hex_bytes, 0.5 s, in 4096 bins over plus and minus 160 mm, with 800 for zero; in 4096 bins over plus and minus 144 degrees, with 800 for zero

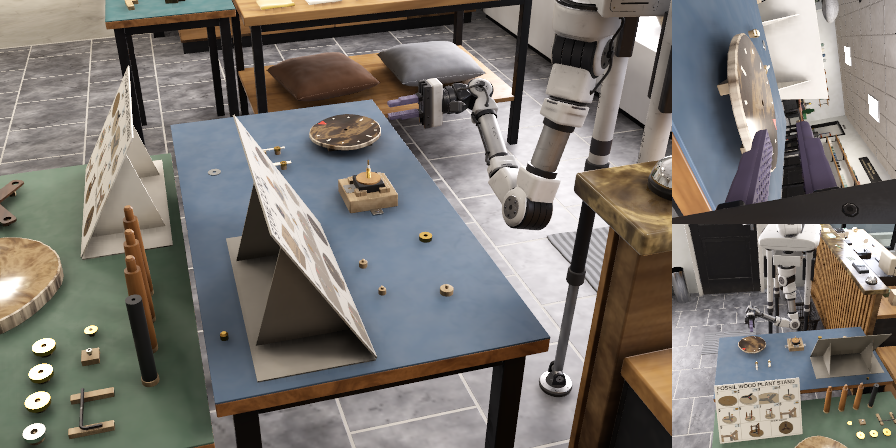R 118 767 1751, -97 5 -24, -4 -100 -2, 22. Base. Camera 834, -2 53 85, 100 3 0

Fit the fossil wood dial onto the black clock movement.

7F966F921800800800CBA800800800
